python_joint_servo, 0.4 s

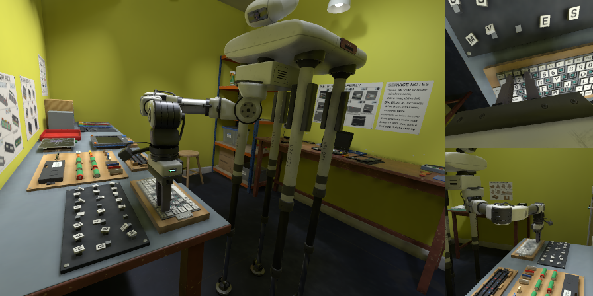R joints 40 89 -93 121 -92 88 -99, 630 143 28, 0 0 -100, -1 -100 0, 23. Torso joints 603. Base. Camera 803 602 284, -59 -78 -21, -81 59 8
arm.servo_j([0.705, 1.556, -1.629, 2.110, -1.613, 1.529, -1.729])
arm.gripper.move(0.023)
torso.move(0.603)
base.move(0.000, 0.000, 0.000)

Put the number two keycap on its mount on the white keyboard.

arm.servo_j([0.723, 1.576, -1.631, 2.125, -1.602, 1.551, -1.733])
arm.gripper.move(0.024)
